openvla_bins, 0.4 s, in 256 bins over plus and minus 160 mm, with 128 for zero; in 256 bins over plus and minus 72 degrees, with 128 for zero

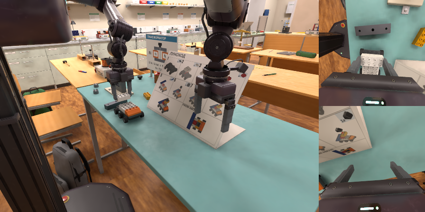R 152 36 534, 2 90 44, 44 39 -81, 110. L -172 -50 831, 2 90 44, 81 -27 52, 63. Base. Camera 402, -2 -90 -44

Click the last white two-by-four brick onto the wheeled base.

128 128 128 128 128 128 255 127 137 133 128 128 128 123 128 128 128
